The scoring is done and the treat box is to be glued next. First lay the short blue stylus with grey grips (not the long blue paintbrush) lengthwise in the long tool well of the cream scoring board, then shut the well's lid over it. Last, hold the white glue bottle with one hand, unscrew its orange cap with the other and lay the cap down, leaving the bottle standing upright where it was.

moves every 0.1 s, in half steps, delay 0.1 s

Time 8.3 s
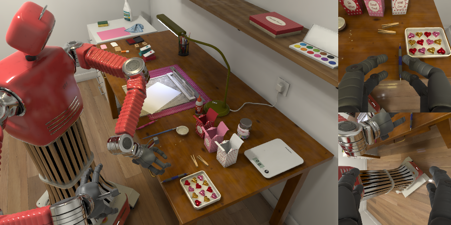C540 R443679369506568574534568435126t518426647i518574647m482574647r482426647e365670337 L490716423562575524536500407026t518521647i518479647m482479647r482521647e462643487

L520548486e486546484
L517538499
L512528503
L508514502
L503504502
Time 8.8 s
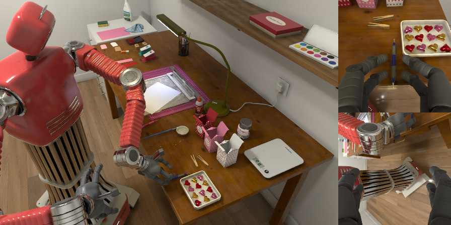C540 R443679369506567574534568435126t518426647i518574647m482574647r482426647e364670337 L494727420562574524536500407026t518521647i518479647m482479647r482521647e458653482

hold
hold
hold
hold
hold
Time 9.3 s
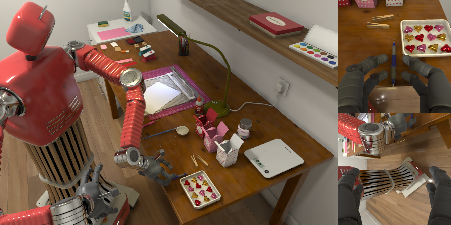C540 R443679369506567574534568435126t518426647i518574647m482574647r482426647e365670337 L495727420562574524536500407026t518521647i518479647m482479647r482521647e458653482

R496494502 L497494501
hold
L497494501
hold
hold
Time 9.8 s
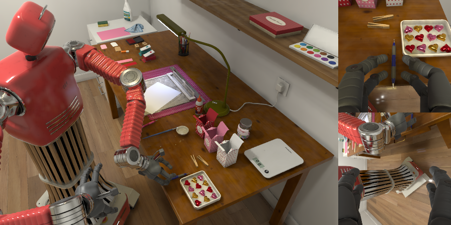C540 R443679369506567574534568435126t518426647i518574647m482574647r482426647e364670337 L495727420562574524536500407026t518521647i518479647m482479647r482521647e458653482

hold
L499500502
L501502503
L502504504
L504506505
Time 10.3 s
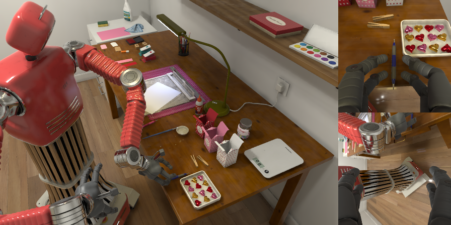C540 R443679369506567574534568435126t518426647i518574647m482574647r482426647e364670337 L495727420562574524536500407026t518521647i518479647m482479647r482521647e458653483

L504506505
L504506505
L502506504
L502508504
L503508502
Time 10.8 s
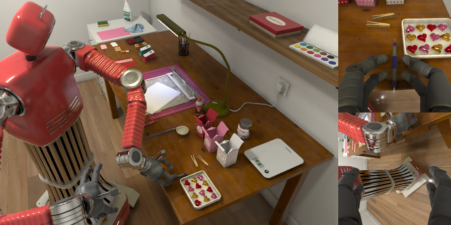C540 R443679369506567574534568435126t518426647i518574647m482574647r482426647e364670337 L496730421562574524536500407026t518521647i518479647m482479647r482521647e459654483

L503506502501498498500
L500506500
L499508502
L499508502
L499508502
